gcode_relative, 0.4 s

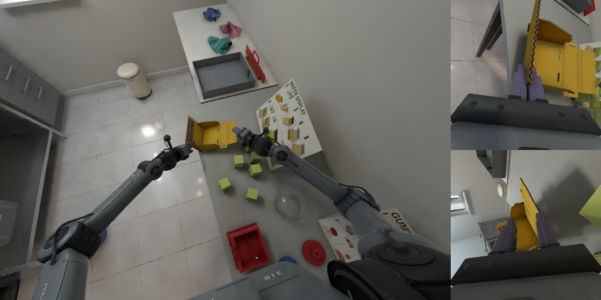R 582 -195 928, 78 26 -57, -45 -40 -80, 36. L 620 50 868, 57 -54 -62, -26 -84 48, 7. Base. Camera 216 -18 1616, 38 -12 -92, -30 -95 0

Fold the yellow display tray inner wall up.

T1 G91 G1 X-29.4 Y-13.5 Z11.7 A-5.6 B-10.6 C13.4 S36.3
T2 G91 G1 X1.4 Y7.3 Z-4.0 A-4.6 B1.5 C-0.1 S0.0
